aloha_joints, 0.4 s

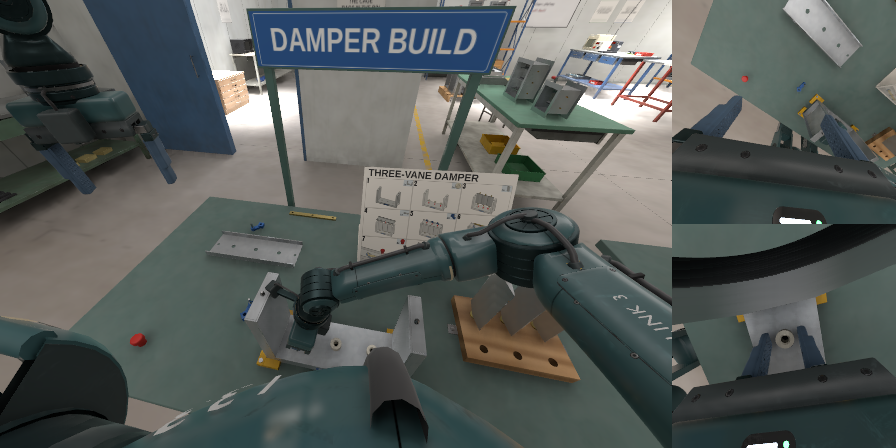R joints 81 -3 -113 97 72 -54 17, 303 135 44, 0 27 -96, 100 0 0, 36. L joints 149 76 -124 106 109 -109 54, 361 407 384, 0 0 -100, 43 -90 0, 110. Torso joints 480. Base. Head 11 42. Camera 111 16 575, 73 14 -67, 19 -98 0
[2.594, 1.330, -2.157, 1.844, 1.903, -1.910, 0.943, 1.00, 1.406, -0.053, -1.979, 1.691, 1.265, -0.941, 0.292, 0.33, 0.480, 0.000, 0.000, 0.000, 0.188, 0.733]

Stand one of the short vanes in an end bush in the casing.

[2.593, 1.331, -2.157, 1.845, 1.902, -1.909, 0.943, 1.00, 1.417, -0.049, -1.972, 1.702, 1.274, -0.951, 0.292, 0.36, 0.480, 0.000, 0.000, 0.000, 0.188, 0.732]
